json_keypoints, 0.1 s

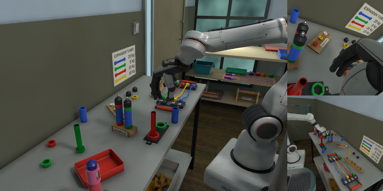R 431 137 173, 3 1 -100, 96 -29 3, 53, tips 21 29 176, 34 103 178, 9 104 178, -14 58 94, -31 56 84. Base. Camera -73 828 567, 61 -68 -41, -75 -66 -1
{"arm": {"points": [427.2, 135.9, 292.7, 396.0, 148.2, 171.8, 466.2, 126.6, 173.8], "thumb": [21.1, 28.7, 176.2], "index": [33.7, 103.3, 177.7], "middle": [8.9, 103.6, 177.9], "ring": [-14.0, 57.6, 93.5], "little": [-30.8, 55.9, 84.2]}, "base": [0.0, 0.0, 0.000]}

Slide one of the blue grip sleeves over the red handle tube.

{"arm": {"points": [428.8, 111.9, 289.5, 398.7, 128.6, 168.8, 464.3, 95.8, 170.2], "thumb": [21.2, 28.8, 176.2], "index": [33.7, 103.4, 177.7], "middle": [8.9, 103.7, 177.8], "ring": [-14.0, 57.6, 93.7], "little": [-30.5, 55.9, 84.2]}, "base": [-0.1, 0.0, 0.000]}
